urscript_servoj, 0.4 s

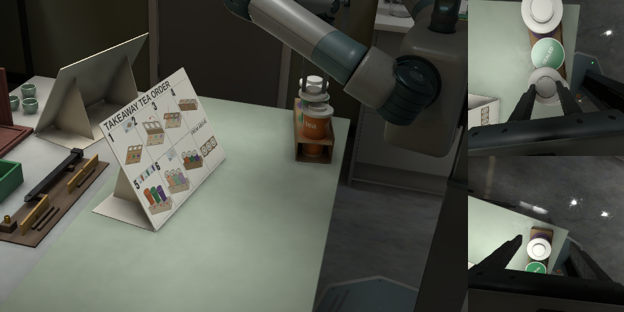R joints 107 61 -83 122 110 -104 -50, 467 -319 1086, 0 0 -100, -91 -42 0, 112. L joints 113 5 -97 119 108 -75 44, 392 -77 1006, 1 0 -100, -91 -42 0, 48. Torso joints 664. Base. Camera -154 1516 1712, 39 -77 -50, -88 -47 5
servoj([1.8760, 1.0571, -1.4425, 2.1353, 1.9119, -1.8171, -0.8728]) # right
rq_move(31) # right
servoj([1.9707, 0.0885, -1.6947, 2.0706, 1.8784, -1.3107, 0.7766]) # left
rq_move(158) # left
set_torso([0.664])
set_base([0.000, 0.000, 0.0000])

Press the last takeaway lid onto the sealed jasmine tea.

servoj([1.8754, 1.0579, -1.4424, 2.1352, 1.9116, -1.8168, -0.8738]) # right
servoj([1.9605, 0.0540, -1.6982, 2.0277, 1.8737, -1.3127, 0.7686]) # left
rq_move(161) # left
set_base([0.000, 0.000, 0.0002])
